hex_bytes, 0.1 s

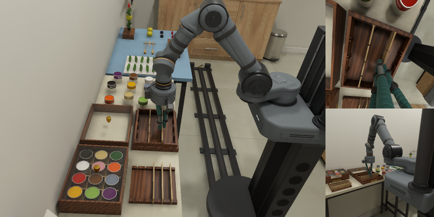R 51 762 905, 3 100 1, 50 -3 87, 8. Base. Camera 802, 4 60 80, 100 -7 0

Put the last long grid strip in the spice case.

802800822800800800FFF800800800
